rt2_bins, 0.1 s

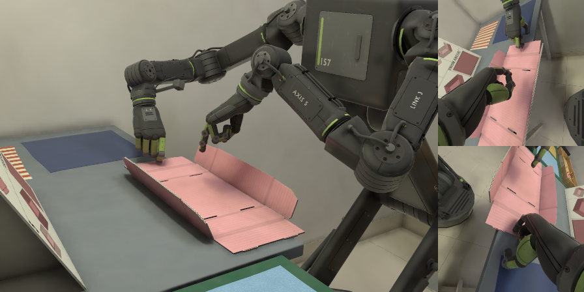R 443 -290 3, -3 -15 -99, 18 97 -15, 27, tips 16 17 107, 16 75 107, 6 44 75, -10 40 66, -21 39 59. L 389 -33 91, -6 6 -100, -65 75 8, 0, tips 33 -78 94, 29 -110 122, 5 -40 64, -10 -37 58, -22 -38 55. Base. Camera 981 828 438, -53 -79 -31, -84 54 3

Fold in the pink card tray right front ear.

0 128 128 128 128 128 128 174 128 128 128 128 128 128 128 128 128 128 128 128 128 128 128 117 117 130 131 130 125 255 128 128 128 128 128 128 128 128 128 128 128 128 128 128 128 128 128 128
